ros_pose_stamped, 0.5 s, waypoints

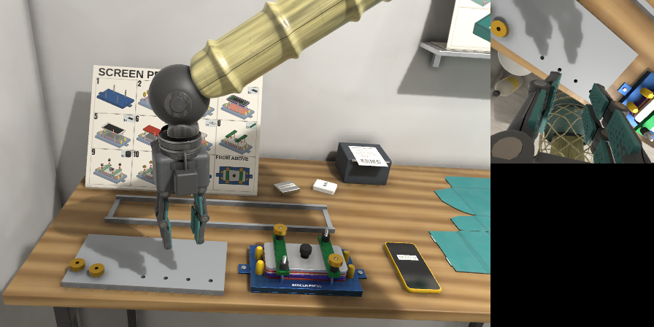R 696 41 118, -2 0 -100, -19 -98 0, 40. Base. Camera 172 249 533, 76 -47 -46, -49 -87 7
pose: {position: {x: 0.6957, y: 0.0411, z: 0.1177}, orientation: {x: 0.996, y: -0.094, z: -0.009, w: 0.001}}
gripper: {position: 0.0402}
base: {forward: 0.0000, left: 0.0000, turn_left: 0.000}

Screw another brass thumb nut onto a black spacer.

pose: {position: {x: 0.7542, y: 0.1451, z: 0.1073}, orientation: {x: 0.956, y: 0.293, z: -0.010, w: -0.002}}
